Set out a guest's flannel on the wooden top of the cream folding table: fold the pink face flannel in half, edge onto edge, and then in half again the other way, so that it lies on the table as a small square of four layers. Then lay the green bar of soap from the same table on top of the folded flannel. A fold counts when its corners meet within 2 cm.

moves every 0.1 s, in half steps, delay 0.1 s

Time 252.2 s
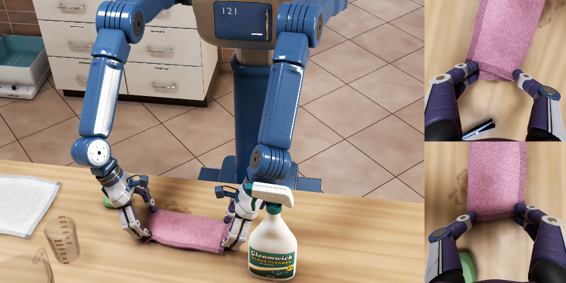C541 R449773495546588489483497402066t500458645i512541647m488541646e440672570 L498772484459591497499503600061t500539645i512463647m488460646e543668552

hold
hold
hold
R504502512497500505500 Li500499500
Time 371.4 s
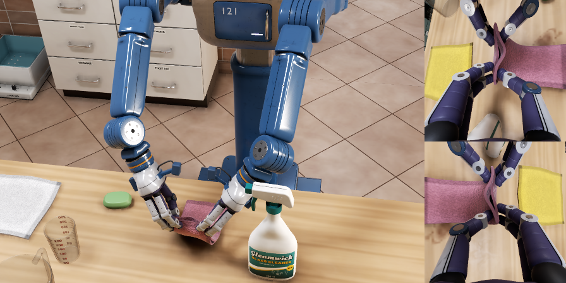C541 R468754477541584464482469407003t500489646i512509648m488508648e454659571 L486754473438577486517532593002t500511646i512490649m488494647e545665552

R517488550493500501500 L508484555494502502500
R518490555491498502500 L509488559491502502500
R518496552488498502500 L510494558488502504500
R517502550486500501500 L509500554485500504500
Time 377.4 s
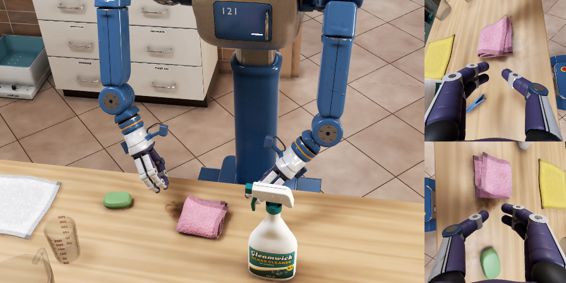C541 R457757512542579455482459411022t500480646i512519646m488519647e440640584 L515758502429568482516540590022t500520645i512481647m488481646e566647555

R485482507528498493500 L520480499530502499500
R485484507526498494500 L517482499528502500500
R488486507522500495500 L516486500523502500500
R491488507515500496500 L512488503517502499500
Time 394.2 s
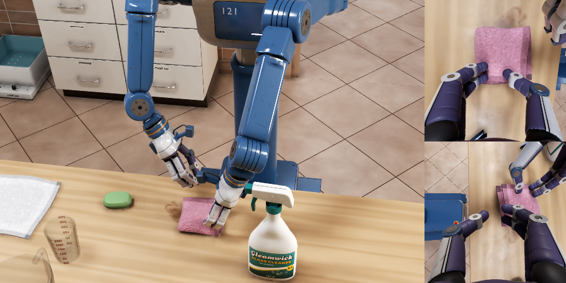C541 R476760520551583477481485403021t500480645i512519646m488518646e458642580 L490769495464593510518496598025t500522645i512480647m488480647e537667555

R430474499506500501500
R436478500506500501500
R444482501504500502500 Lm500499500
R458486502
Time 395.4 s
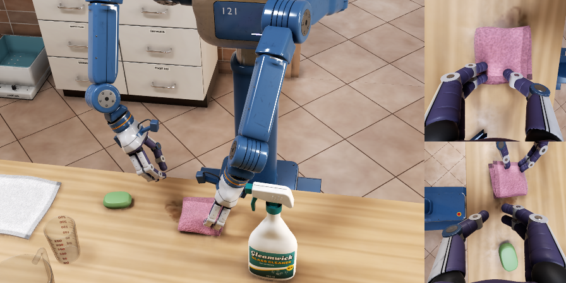C541 R457754519550584481481489402021t500480645i512519646m488518646e437640586 L490769495464593510518497598029t500524646i512477647m488477646e537667555

R501498504 L502498516497510502500t500517499m500482499
L502498516497510502500t500511499m500492500
L502498516497510502500m500502500
L502496516496510501500t500502500m500506501
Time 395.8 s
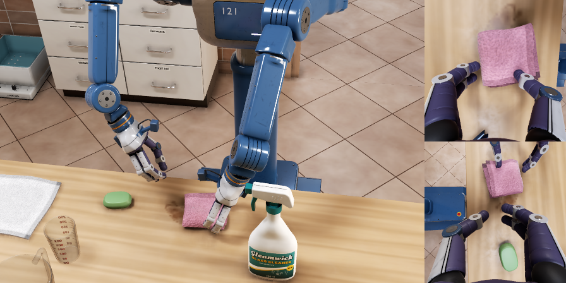C541 R457754519550584481481489402021t500480645i512519646m488518646e437640586 L490770496464593510524499597063t500542645i512466647m488459646e536666556

L502496516498510501500t500499500m500506500
L502496516498510501500t500497500
L504498515498510501500t500496500
L504496515500508500500t500496501
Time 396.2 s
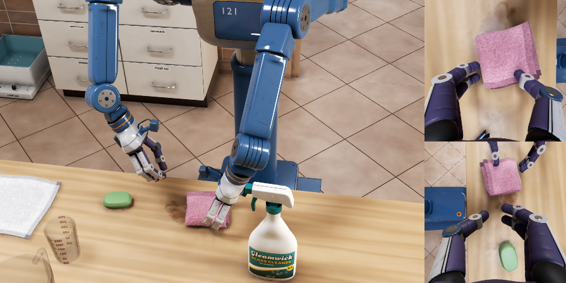C541 R457754519550584481481489402021t500480645i512519646m488518646e437640586 L491770498464593511531500595059t500541645i512466647m488465646e536665556

Lt500496501
Lt500496501
L501498507
L501498507500502503500t500497500
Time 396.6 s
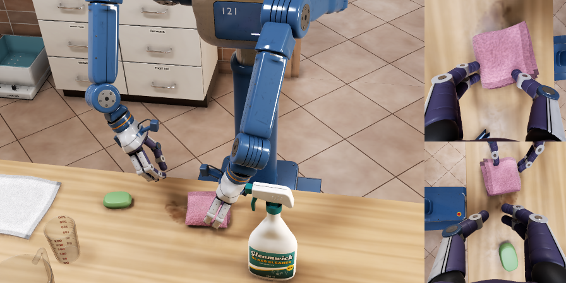C541 R457754519550584481481489402021t500480645i512519646m488518646e437640586 L492769499465593512533500594055t500537646i512466647m488465646e536664556

hold
hold
R491500502500498500500t500494500i500506500m500507500 L498494507
R480502501501496502500t500482500i500518500m500519500 L498490507
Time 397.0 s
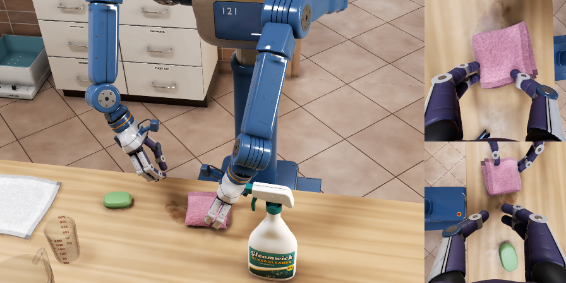C541 R457754519550584481481489402021t500480645i512519646m488518646e437640586 L492770499464593512534500594053t500536646i512466647m488465646e537665556

R469504499501496504500t500475500i500525500m500525500 L498486507
R463506499501494504500t500480500m500520500 L499484508
R458506498502492506500 L501476507
R456506499502492506500 L503468508t500501500
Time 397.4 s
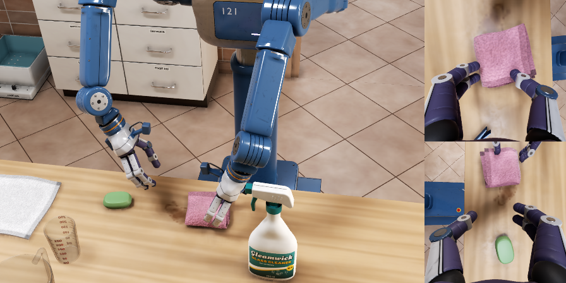C541 R450755518549586484485490402067t500457646i512541647m488541647e434642586 L492767498464593512534500594052t500535646i512466647m488465646e537663557

R453506499501492507500 L515456506500500503500
R453506499501492507500 L529446508499498506500
R453504499501492507500 L550454509498496517500
R453506499503492508500 L567468511498492527500
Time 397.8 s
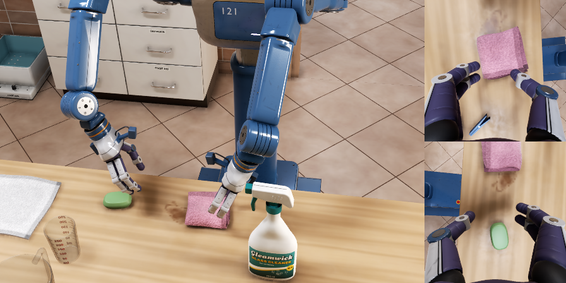C541 R441757517546588488492490401072t500455646i512544646m488543646e429646585 L496759498462592511532502595053t500536646i512466647m488465646e539657558

R453506499503492508500 L576482512499492534500
R455506498502492506500 L574488510497492535500
R459504500501492507500 L571492510498490532500
R463504501 L567492511496490531500
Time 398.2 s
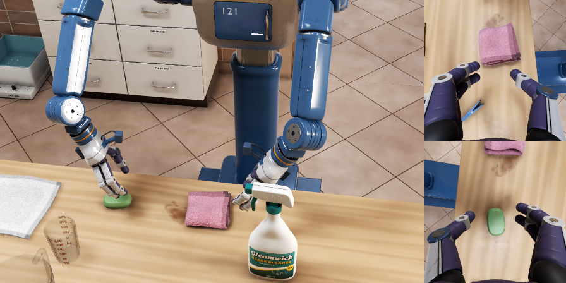C541 R431758516543590492498492400072t500455646i512544646m488543646e425650584 L510755499441581507525510596053t500536646i512466647m488465646e554649556

R474502503501496504500 L554494511497492525500
R482500504 L539494507498496517500
R490500503500498503500 L519496505499498508500
L507498505
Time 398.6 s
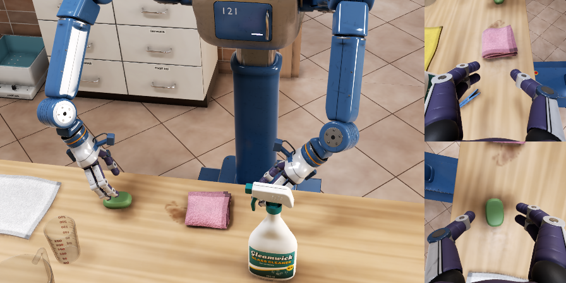C541 R426759516541591494502492400072t500455646i512544646m488543646e423653584 L520754500429570502518515597053t500536646i512466647m488465646e570649554

hold
hold
hold
hold
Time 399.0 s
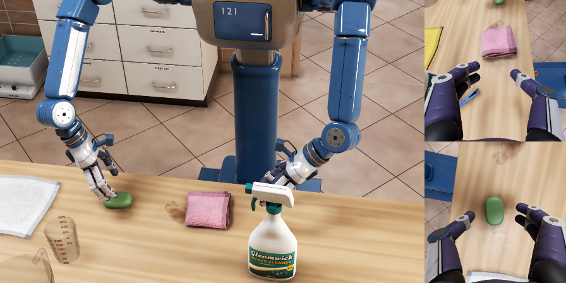C541 R426759516541591494502492400072t500455646i512544646m488543646e423653584 L520754500429570502518515597053t500536646i512466647m488465646e572649554

hold
L501498504
hold
hold
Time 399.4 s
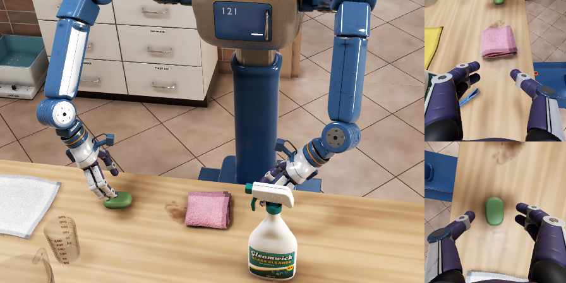C541 R426759516541591494502492400072t500455646i512544646m488543646e423653584 L520754500429570502518515597053t500536646i512466647m488465646e572649554

hold
R504516505
R507536505500500500500
R507548505
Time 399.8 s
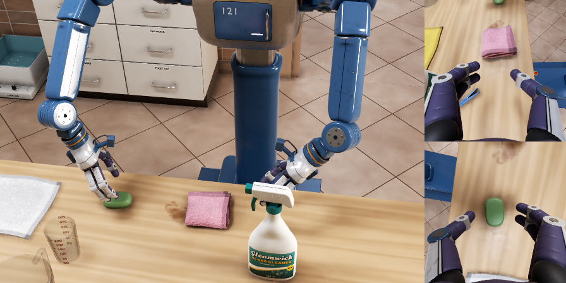C541 R427762516541591494502492400072t500455646i512544646m488543646e424654583 L520754500429570502518515597053t500536646i512466647m488465646e572649554

R505548503
R504542505
R504534505
R502518506
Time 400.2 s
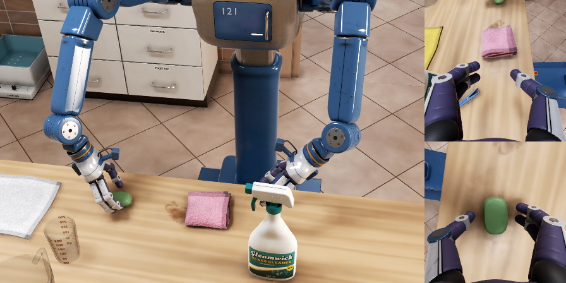C541 R428771515541591494502492400072t500455646i512544646m488543646e424660580 L520754500429570502518515597053t500536646i512466647m488465646e572649554

hold
R499500506500500500500
hold
hold
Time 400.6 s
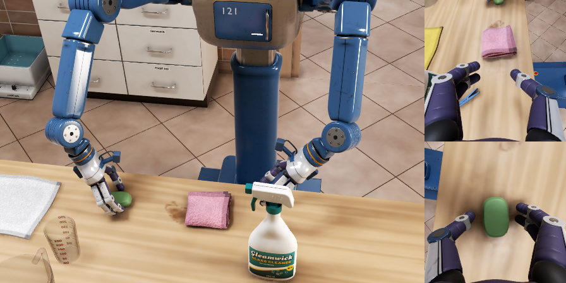C541 R428773515541591494503493400071t500455645i512544646m488543646e425662579 L520754500429570502518515597053t500536646i512466647m488465646e572649554

Rt500506500i500494500m500494500
Rt500512500i500488500m500488500
Rt500512500i500488500m500488500
Rt500512500i500488500m500488500
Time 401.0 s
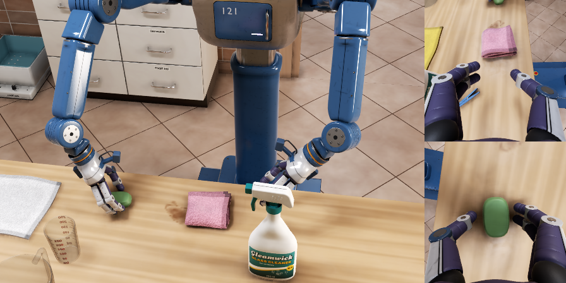C541 R428773516541591495503493400059t500461646i512537647m488537647e425663579 L520754500429570502518515597053t500536646i512466647m488465646e572649554

Rt500512500i500488500m500488500
Rt500502500i500499500m500498500
Rt500505499i500498499m500497499
Rt500508497i500497498m500494498
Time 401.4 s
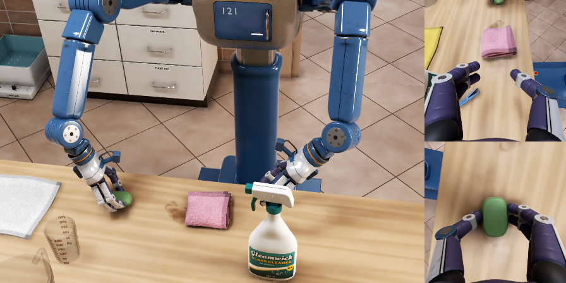C541 R428773515541591494503493400044t500468646i512528647m488530647e425663579 L520754500429570502518515597053t500536646i512466647m488465646e572649554

Rt500509497i500495498m500492498
Rt500510498i500494499m500490498
hold
hold
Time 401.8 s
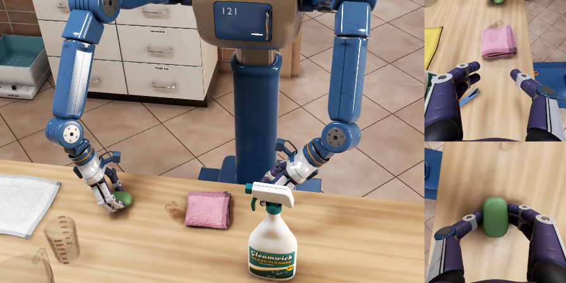C541 R428773515541591494503492400042t500470645i512528646m488530646e425663579 L520754500429570502518515597053t500536646i512466647m488465646e572649554

R504474505
R511448504
R524422501
R538420500
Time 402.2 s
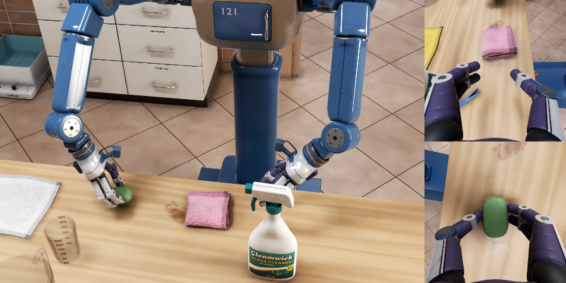C541 R429767515541591494503492400042t500469645i512527646m488530646e425659580 L520754500429570502518515597053t500536646i512466647m488465646e572649554

R566440496500502500500
R596466493
R614488489500502500500
R620494487500502500500
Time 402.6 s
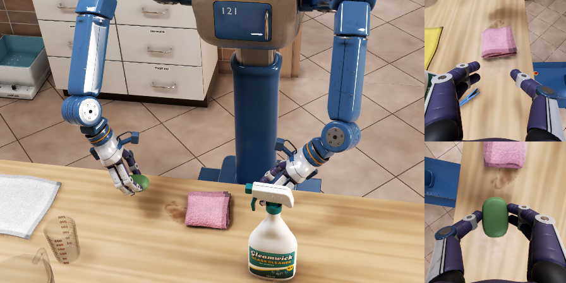C541 R444757514541591494502493400042t500469645i512527646m488530646e434648581 L520754500429570502518515597053t500536646i512466647m488465646e572649554

R614496489499504498500
R609496493
R602496493
R599496493499502498500
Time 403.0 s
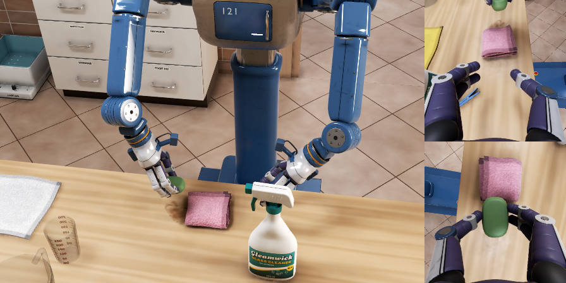C541 R466756511540591493500493400042t500469645i512527646m488530646e452645578 L520754500429570502518515597053t500536646i512466647m488465646e572649554

R595500491
R585504494
R562514497499500496500
R538524503
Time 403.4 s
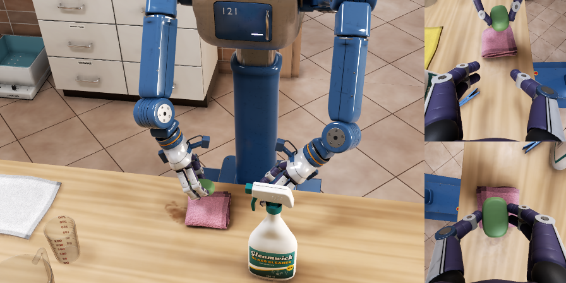C541 R484757508539592493499492400042t500469645i512527646m488530646e468647577 L521754500429570502518515597053t500536646i512466647m488465646e572649554

R517532505
R508536504
R504534505
R503530508500500500500
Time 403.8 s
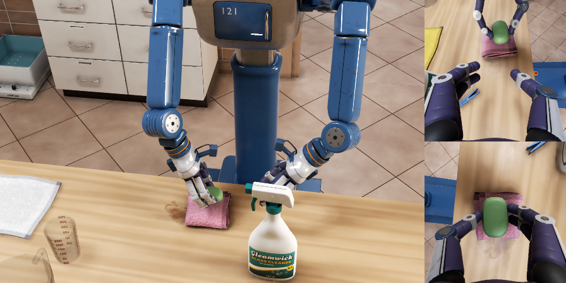C541 R487764508541591493498493400042t500469645i512527646m488530646e470651574 L520754500429570502518515597053t500536646i512466647m488465646e572649554

R503518508
hold
hold
hold
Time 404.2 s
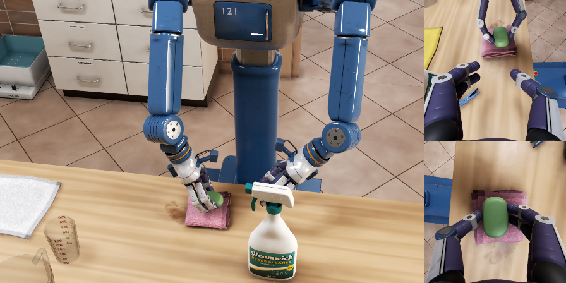C541 R487768508540591492498493400042t500469645i512527646m488530646e470654573 L520754500429570502518515597053t500536646i512466647m488465646e572649554

R504496505t500508498i500496499m500493499
R504494505t500501499i500502500m500499500
R504492505t500493500i500509501m500507500
R503492508t500491500i500512501m500509500
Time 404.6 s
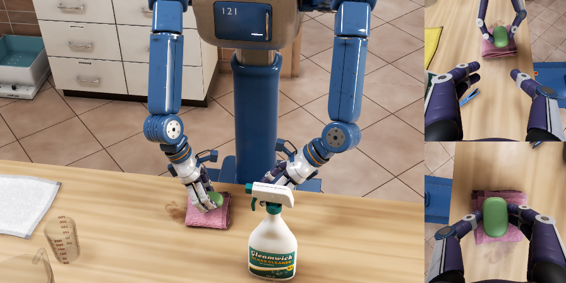C541 R487768508540591493498493400044t500469645i512528646m488530647e470654573 L520754500429570502518515597053t500536646i512466647m488465646e572649554

R503492508t500491500m500510500
Rt500495500m500506500
R504492505i500502500m500502500
R504492505
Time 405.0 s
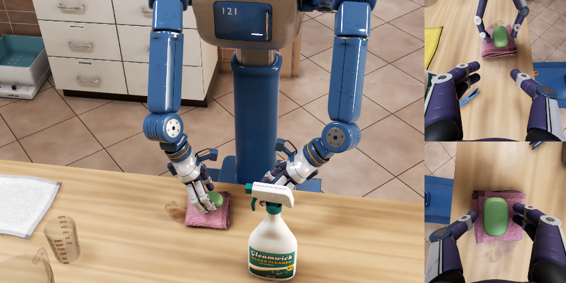C541 R487767508540591493498493400062t500460645i512539647m488539646e470653573 L520754500429570502518515597053t500536646i512466647m488465646e572649554

R504492505
R505494506
R505492506
R503492508
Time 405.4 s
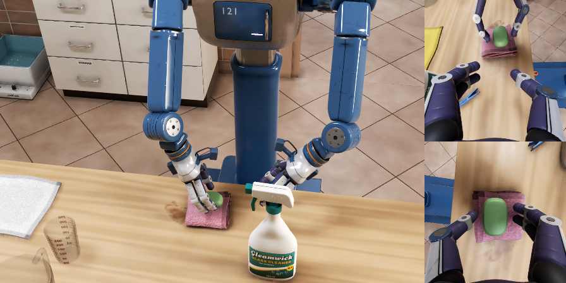C541 R487766508540591493498493400062t500460645i512539647m488539646e470653573 L520754500429570502518515597053t500536646i512466647m488465646e572649554

R502490506
R502486506
R504468505
R502448509
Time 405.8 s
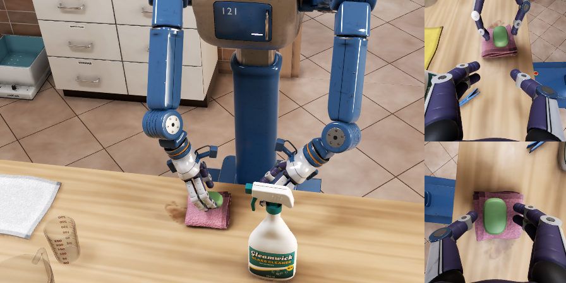C541 R487764508540591492498493400062t500460645i512539647m488539646e470652574 L520754500429570502518515597053t500536646i512466647m488465646e572649554

R494436518500500503500
R481434531502502509500
R460444549504502518500
R442456569507502525500
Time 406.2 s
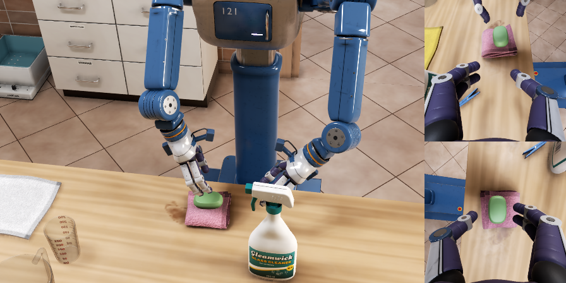C541 R483752511536593492497493400062t500460645i512539647m488539646e472643579 L520754500429570502518515597053t500536646i512466647m488465646e572649554

R431462577506502531500
R428464580506504531500
R431466577506504531500
R436468574507502528500
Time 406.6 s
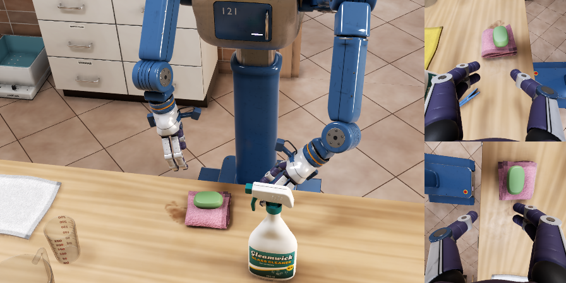C541 R468744526517598495496496400062t500460645i512539647m488539646e473631590 L520754500429570502518515597053t500536646i512466647m488465646e572649554

R449474558507502522500
R465482543505502516500
R483490524503500510500
hold
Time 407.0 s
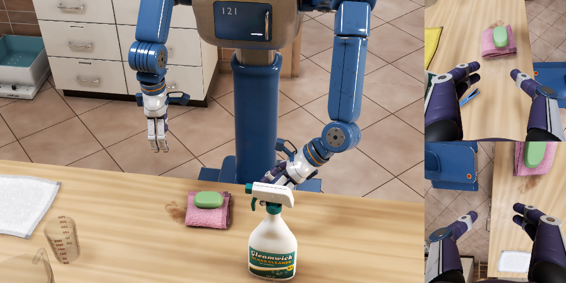C541 R458740536503600499494499400062t500460645i512539647m488539646e473624598 L520754500429570502518515597053t500536646i512466647m488465646e572649554

hold
hold
hold
hold
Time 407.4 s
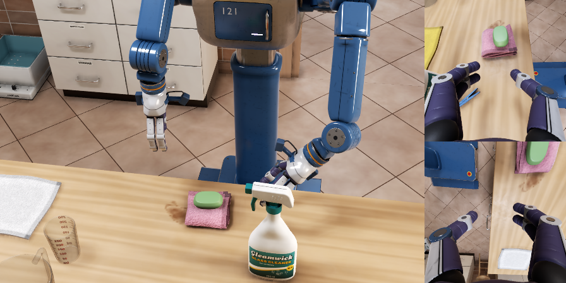C541 R458740537501600499495499400062t500460645i512539647m488539646e474624598 L520754500429570502518515597053t500536646i512466647m488465646e572649554

hold
R505498506
hold
hold
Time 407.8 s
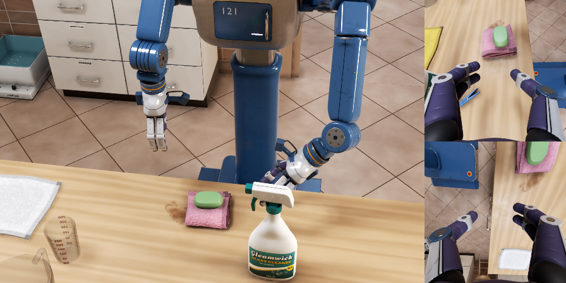C541 R458740537501600499495499400062t500460645i512539647m488539646e474624598 L520754500429570502518515597053t500536646i512466647m488465646e572649554

hold
L515486516503500495500
L531474529506498488500
L545462541505498481500
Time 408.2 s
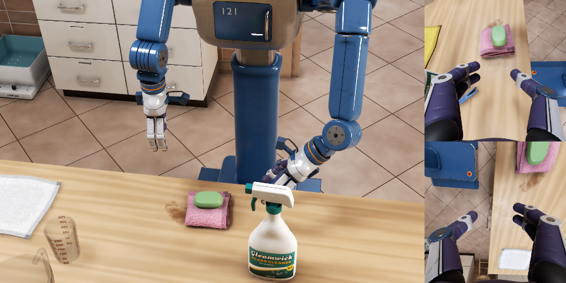C541 R458740537501600499495499400062t500460645i512539647m488539646e474624598 L522753502430572503518513597053t500536646i512466647m488465646e572648555

L557454549506498475500
L561450551507498474500
L559454548507498474500
L547462540508498478500
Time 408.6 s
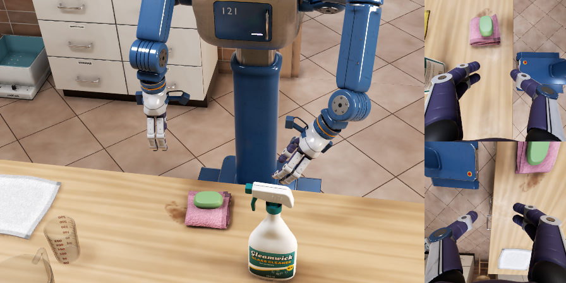C541 R458740537502600499495499400062t500460645i512539647m488539646e474624598 L533744511443582506518506598053t500536646i512466647m488465646e579636563

L534474529506500485500
L519486518504500492500
L509494508502500496500
hold
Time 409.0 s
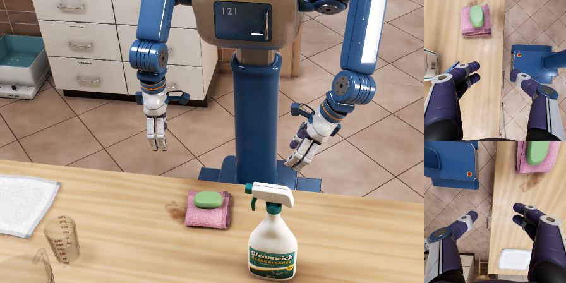C541 R458740537502600499495499400062t500460645i512539647m488539646e474624598 L539740516450586508518502598053t500536646i512466647m488465646e584629570

hold
hold
hold
hold
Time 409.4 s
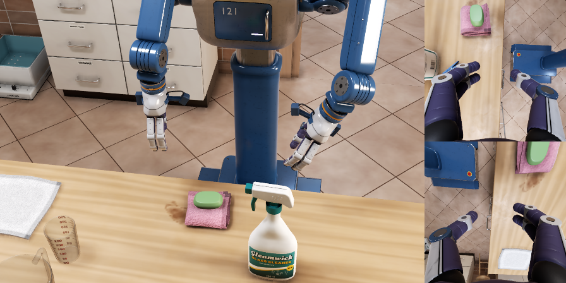C541 R458740537501600499495499400062t500460645i512539647m488539646e474624598 L539740516450586508518501598053t500536646i512466647m488465646e583629570

hold
hold
hold
hold
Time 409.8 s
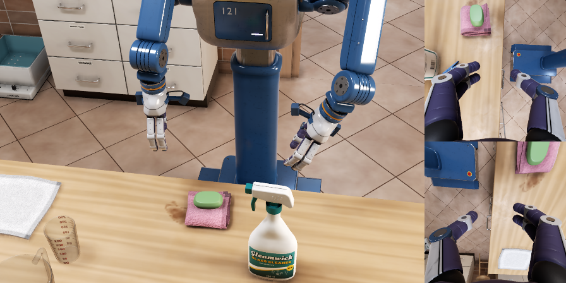C541 R458740537501600499495499400062t500460645i512539647m488539646e474624598 L539740516450586508518501598053t500536646i512466647m488465646e583629570

hold
hold
hold
hold
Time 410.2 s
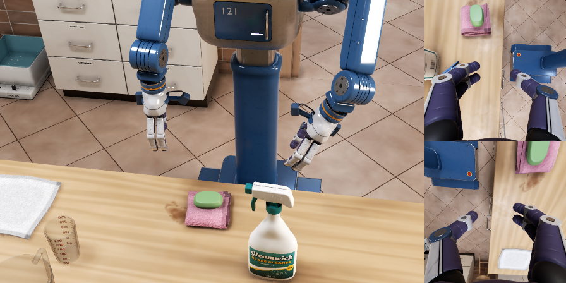C541 R458740537501600499495499400062t500460645i512539647m488539646e474624598 L539740516450586508518501598053t500536646i512466647m488465646e583629570

hold
hold
hold
hold
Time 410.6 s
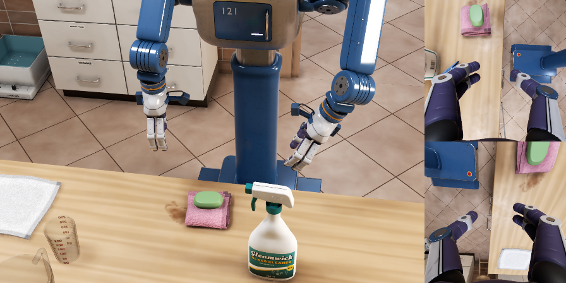C541 R458740537501600499495499400062t500460645i512539647m488539646e474624598 L539740516450586508518501598053t500536646i512466647m488465646e583629570

done
